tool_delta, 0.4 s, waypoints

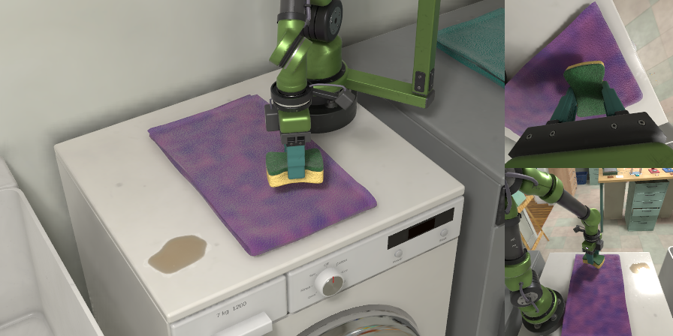R 29 875 1167, 1 100 0, 7 0 -100, 46. Camera 966, -3 60 80, 100 5 0

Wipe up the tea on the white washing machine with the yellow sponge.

R398515499501500472499
